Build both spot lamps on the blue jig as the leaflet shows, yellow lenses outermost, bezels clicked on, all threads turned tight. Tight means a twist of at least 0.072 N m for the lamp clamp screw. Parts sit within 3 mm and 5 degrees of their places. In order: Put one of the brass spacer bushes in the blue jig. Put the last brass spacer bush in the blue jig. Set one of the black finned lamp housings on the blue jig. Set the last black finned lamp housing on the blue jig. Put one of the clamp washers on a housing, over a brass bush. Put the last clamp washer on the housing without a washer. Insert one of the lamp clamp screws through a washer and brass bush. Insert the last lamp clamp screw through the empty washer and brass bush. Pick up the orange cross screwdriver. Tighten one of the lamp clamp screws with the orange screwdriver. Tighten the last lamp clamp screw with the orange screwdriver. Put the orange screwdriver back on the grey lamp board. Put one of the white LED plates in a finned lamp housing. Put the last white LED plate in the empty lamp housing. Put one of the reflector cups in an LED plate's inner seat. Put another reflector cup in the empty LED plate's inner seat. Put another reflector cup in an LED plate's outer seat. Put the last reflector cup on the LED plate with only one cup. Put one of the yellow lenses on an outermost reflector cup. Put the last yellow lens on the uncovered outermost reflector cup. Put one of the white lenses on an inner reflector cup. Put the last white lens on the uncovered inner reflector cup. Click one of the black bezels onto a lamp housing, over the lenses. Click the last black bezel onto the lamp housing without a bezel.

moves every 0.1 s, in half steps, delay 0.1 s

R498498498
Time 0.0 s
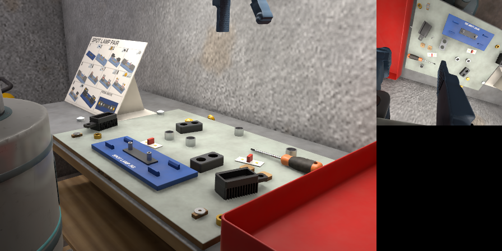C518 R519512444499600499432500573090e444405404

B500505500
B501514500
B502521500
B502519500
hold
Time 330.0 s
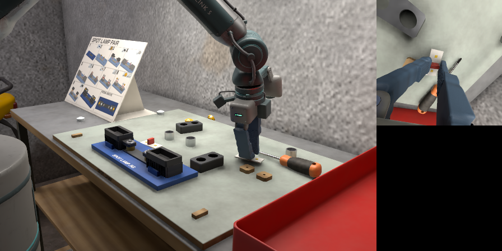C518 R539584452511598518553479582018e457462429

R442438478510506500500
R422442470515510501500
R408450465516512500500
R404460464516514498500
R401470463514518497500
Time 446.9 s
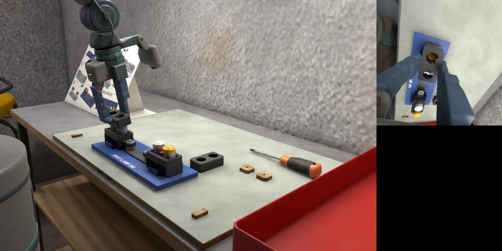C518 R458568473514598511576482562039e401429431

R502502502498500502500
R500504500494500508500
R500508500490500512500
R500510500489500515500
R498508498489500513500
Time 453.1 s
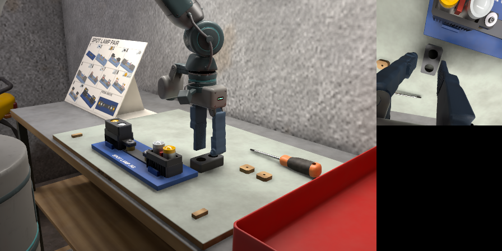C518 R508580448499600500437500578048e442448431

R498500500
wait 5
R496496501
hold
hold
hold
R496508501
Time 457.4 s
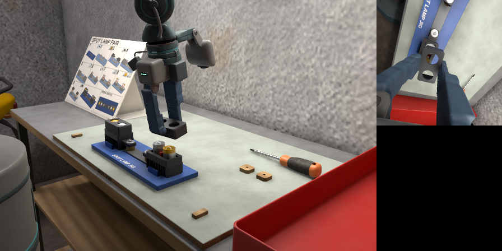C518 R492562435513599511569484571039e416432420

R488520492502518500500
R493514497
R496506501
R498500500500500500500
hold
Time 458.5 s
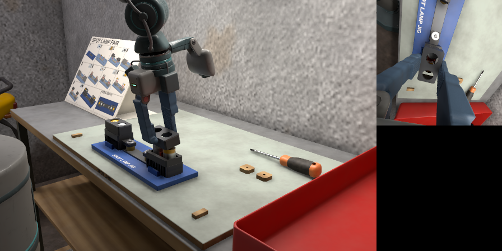C518 R490567433513598512577482562039e418433419

R498504500
R498502502
R499500504498500502500
R498504502495500507500
R498508500490500510500
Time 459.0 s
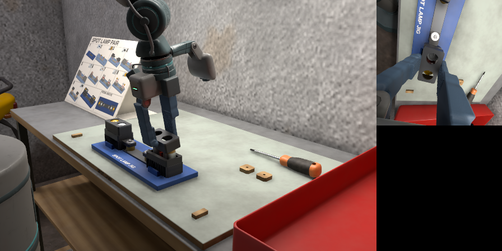C518 R490568434512599512577483562039e419433420

R498510500489498513500
R498508500489498515500
R498508498490498512500
R498508498494498508500
R496506501
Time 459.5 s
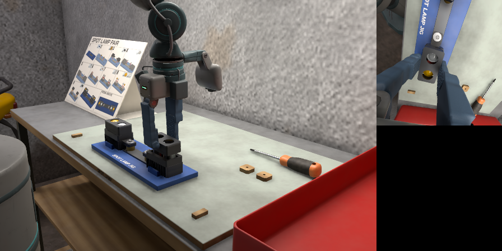C518 R490571434500600503577498563039e426437423

R496506501
hold
hold
hold
R498500500
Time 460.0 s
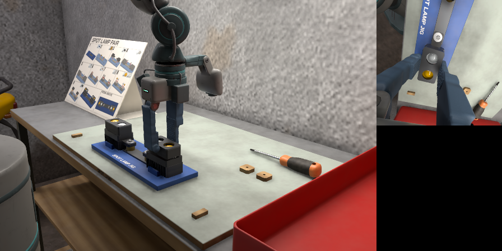C518 R490573434499600501577500564039e427438423

R498504500498498500500
R498506500
R498506500
R498510500
R498512500
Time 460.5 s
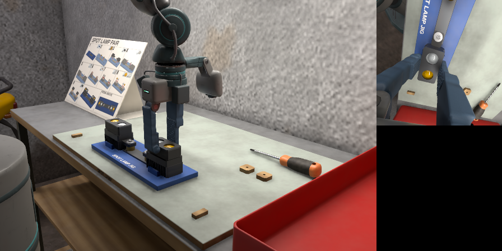C518 R490574434499600500576501564039e428438424

R498514500
R498516500
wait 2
R496518501
R496522501
hold
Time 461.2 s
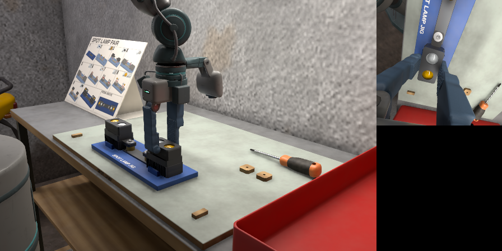C518 R490574434499600499576502564039e429438424

hold
hold
R498508500502500500500
R498498500500500500500
R498494500
R498490500
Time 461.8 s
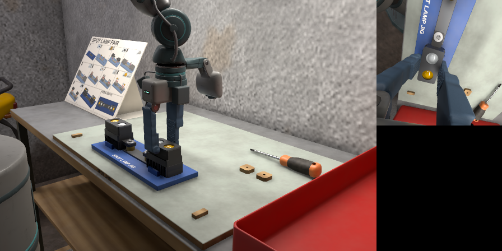C518 R490574434499600499576502565039e428438424

hold
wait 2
R498492500
R498494500500502500510
R498496500500502500509
hold
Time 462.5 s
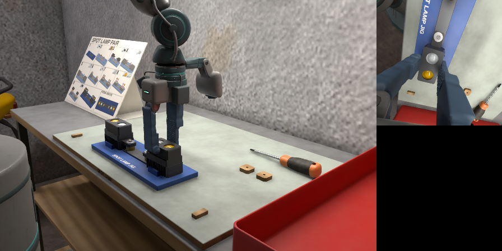C518 R490574434499600499577501564043e428438424

hold
hold
R498496500
hold
R498496500
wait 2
R498490500
R498482500
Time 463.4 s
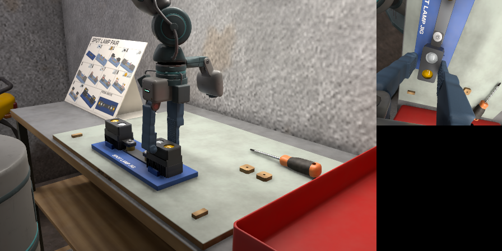C518 R490573434498600499577502564048e428438424

R498472500
R498462500500500500522
R498448500
R496438501
R496434499
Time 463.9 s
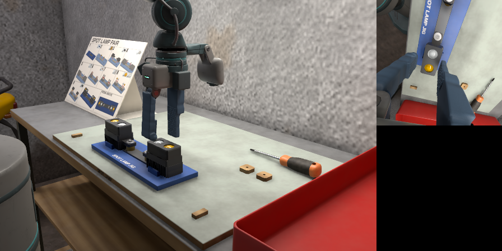C518 R491563434499600499577502564052e420434423

R498432500
R498440500
R498450500
R498464500
R498476498
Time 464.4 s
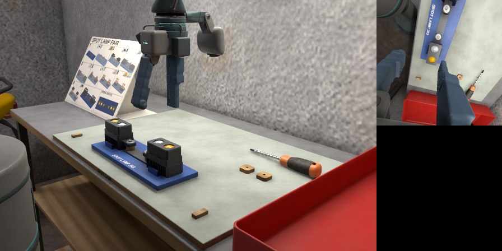C518 R491549434499600499577502564070e413431421

hold
R498496500
hold
hold
hold
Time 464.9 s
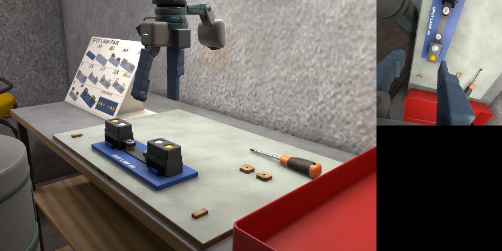C518 R491546434498600499577502564070e412431421

hold
hold
hold
hold
hold
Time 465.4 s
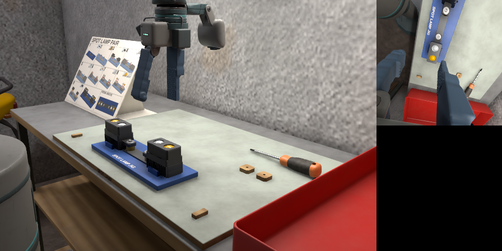C518 R491546434498600499577502564070e412431421

hold
hold
hold
hold
hold
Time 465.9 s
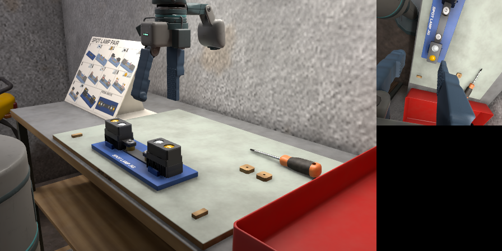C518 R491546434498600499577502564070e412431421

done
